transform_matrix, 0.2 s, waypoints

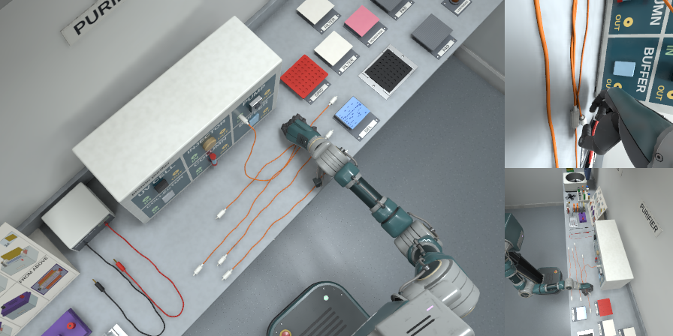R 612 -334 16, 44 -63 -64, 82 58 0, 14, tips 17 26 106, 17 68 108, 6 43 75, -10 40 66, -22 39 60. Base. Camera 292 161 1483, 20 -19 -96, -66 -76 1
matrix: -0.373 0.815 0.442 0.612 0.520 0.579 -0.628 -0.334 -0.768 -0.005 -0.640 0.016; gripper: 0.014; thumb: 0.017 0.026 0.106; index: 0.017 0.068 0.108; middle: 0.006 0.043 0.075; ring: -0.010 0.040 0.066; little: -0.022 0.039 0.060
base: 0.000 0.000 0.000

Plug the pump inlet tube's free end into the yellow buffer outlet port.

matrix: -0.410 0.773 0.485 0.612 0.494 0.634 -0.595 -0.334 -0.767 -0.004 -0.641 0.011; thumb: 0.018 0.026 0.106; index: 0.017 0.068 0.107; middle: 0.006 0.043 0.074; little: -0.021 0.040 0.060
